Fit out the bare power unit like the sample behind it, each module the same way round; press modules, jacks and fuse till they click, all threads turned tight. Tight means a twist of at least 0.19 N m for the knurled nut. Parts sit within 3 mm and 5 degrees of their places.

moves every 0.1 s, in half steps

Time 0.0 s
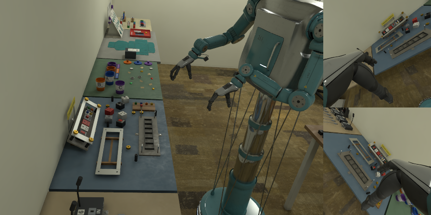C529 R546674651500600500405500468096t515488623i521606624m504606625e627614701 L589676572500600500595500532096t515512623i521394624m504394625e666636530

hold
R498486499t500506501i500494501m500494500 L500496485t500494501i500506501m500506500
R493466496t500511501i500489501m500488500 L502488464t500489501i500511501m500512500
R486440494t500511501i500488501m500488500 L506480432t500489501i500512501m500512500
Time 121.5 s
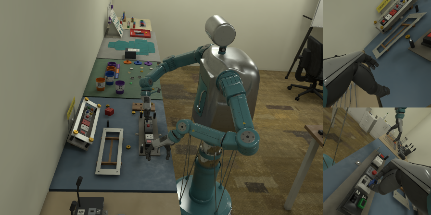C529 R498739634501600498504498400004t515534625i516560625m506545563e531677717 L516727525500600500600500506073t515497624i521409626m504409625e604671491

hold
R500502502
R500506502502502502500
R502506502
R502504502
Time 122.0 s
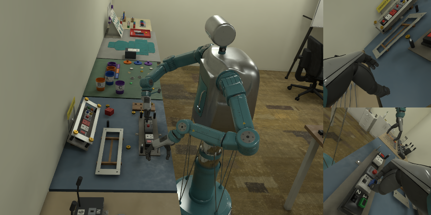C529 R498740634500600499503499400004t515534625i516560625m506545563e532677717 L516727525500600500600500506073t515497624i521409626m504409625e604671491

R500506502
R500510500
R500510500
R500508500
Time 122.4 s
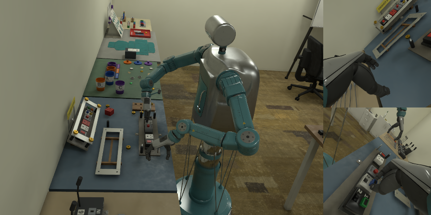C529 R498741634500600499504499400003t515534625i516560625m506545563e532678717 L516727525500600500600500506073t515497624i521409626m504409625e604671491

R500506500
hold
hold
hold
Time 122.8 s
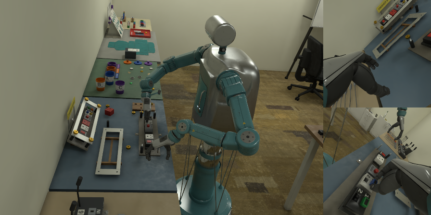C529 R498742634500600499504499400003t515534625i516560625m506545563e532678717 L516727525500600500600500506073t515497624i521409626m504409625e604671491

R502508502t502513496i501489497
R502514504t502514495i501488496
R502514504502500500500
hold
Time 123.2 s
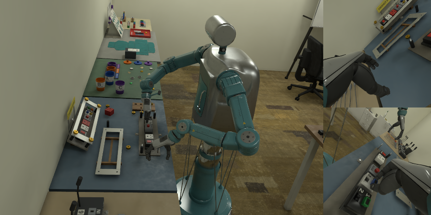C529 R498743634499600499503499400003t515535624i515561625m506545563e532678717 L516727525500600500600500506073t515497624i521409626m504409625e604671491

Rt502512496
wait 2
R500502500t501506498i501493498
R500498500500500500500t499500500i500499500
R500498500t500499500i500501500
Rt500499500i500502500
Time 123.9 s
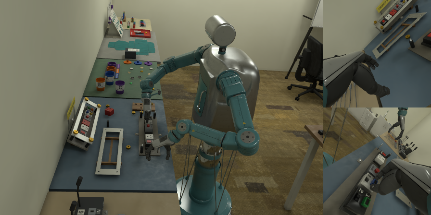C529 R498743634499600499504499400005t515533624i515562626m506545563e532678717 L516727525500600500600500506073t515497624i521409626m504409625e604671491

R498498500t500498500i500502500
R498494500t501498500i500502500
R500480500t501497500i500503500
R500468500t500497500i500501500m500499503
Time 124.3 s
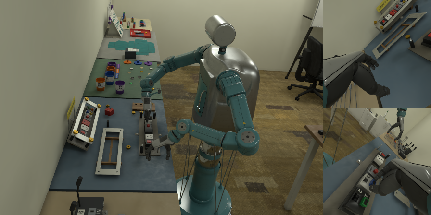C529 R498740634499600499503499400009t516531624i515565626m506545563e532678717 L516727525500600500600500506073t515497624i521409626m504409625e604671491

R500468500i500501500m500500504
R500478502t500498500m500497506
R497488518t500499500m500500507
R494496532m500500504
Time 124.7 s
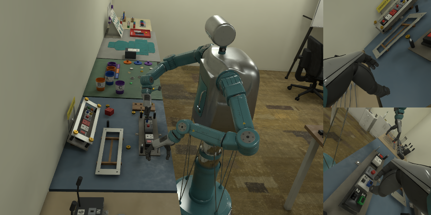C529 R498736637499600499503499400010t515529624i515566626m506543570e532675719 L516727525500600500600500506073t515497624i521409626m504409625e604671491

R496500526m500501504
Rt500499500
R500500500
Rm500500502
hold
